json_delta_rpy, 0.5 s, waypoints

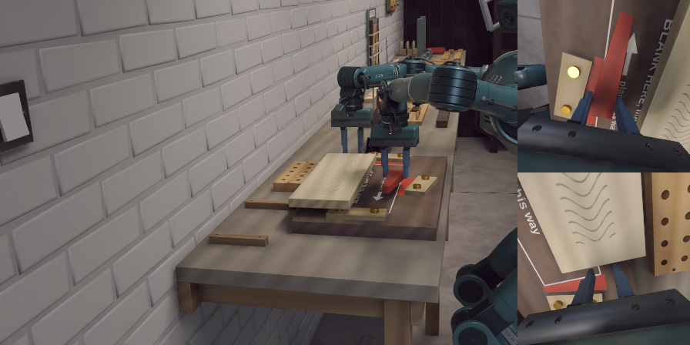R 499 19 77, 0 0 -100, 100 -1 0, 32. L 357 212 69, -1 0 -100, 100 -9 -1, 39. Base. Camera 186 1796 523, 31 -91 -27, -95 -30 -6

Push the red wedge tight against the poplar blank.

{"right": {"position": {"x": 0.0, "y": -0.4, "z": 0.1}}, "left": {"position": {"x": -31.8, "y": -108.9, "z": 1.8}, "rotation": {"roll": -0.2, "pitch": 0.2, "yaw": -0.1}, "grip": 0.26}}
